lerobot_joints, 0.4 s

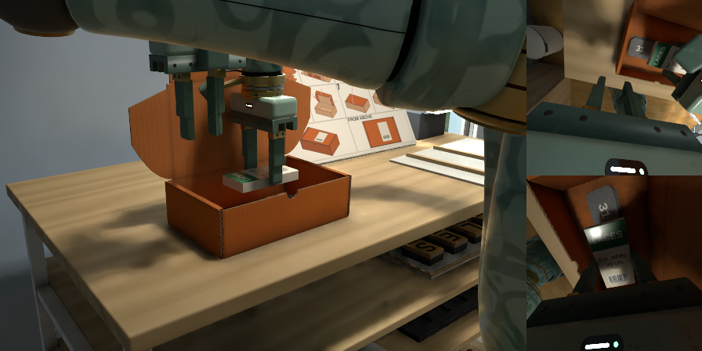R joints 100 -5 -93 66 126 -106 20, 509 79 86, -1 0 -100, 100 -9 -1, 54. L joints 112 48 -90 109 141 -118 97, 470 221 183, 0 0 -100, -7 -100 0, 30. Torso joints 279. Base. Camera -51 585 322, 71 -64 -31, -67 -74 0
{"right_j1.pos": 100.0, "right_j2.pos": -5.4, "right_j3.pos": -92.9, "right_j4.pos": 65.6, "right_j5.pos": 125.5, "right_j6.pos": -106.2, "right_j7.pos": 19.5, "right_grip.pos": 49, "left_j1.pos": 112.0, "left_j2.pos": 48.5, "left_j3.pos": -89.8, "left_j4.pos": 108.5, "left_j5.pos": 140.8, "left_j6.pos": -118.5, "left_j7.pos": 96.7, "left_grip.pos": 27, "t1.pos": 278.7, "forward.pos": 0.0, "left.pos": 0.0, "turn_left.pos": 0.0}

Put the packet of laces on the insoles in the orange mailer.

{"right_j1.pos": 94.8, "right_j2.pos": -5.4, "right_j3.pos": -94.2, "right_j4.pos": 65.2, "right_j5.pos": 118.8, "right_j6.pos": -101.6, "right_j7.pos": 17.4, "right_grip.pos": 47, "left_j1.pos": 112.0, "left_j2.pos": 48.5, "left_j3.pos": -89.8, "left_j4.pos": 108.5, "left_j5.pos": 140.9, "left_j6.pos": -118.5, "left_j7.pos": 96.7, "left_grip.pos": 27, "t1.pos": 278.7, "forward.pos": 0.1, "left.pos": 0.0, "turn_left.pos": 0.0}
